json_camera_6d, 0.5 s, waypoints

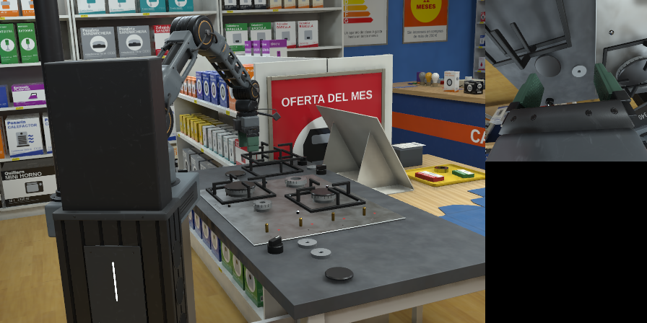R 20 -55 1829, 5 98 22, 29 19 -94, 87. Base. Camera 470, -5 -97 -22
{"arm": {"position": [0.020, -0.055, 1.829], "rotation": [0.957, -0.106, 0.271, 0.288, 0.195, -0.938], "gripper": 0.087}, "base": [0.000, 0.000, 0.000]}

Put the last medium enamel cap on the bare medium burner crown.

{"arm": {"position": [-0.028, -0.008, 1.888], "rotation": [0.918, -0.127, 0.376, 0.394, 0.190, -0.899], "gripper": 0.087}, "base": [0.000, 0.000, 0.000]}
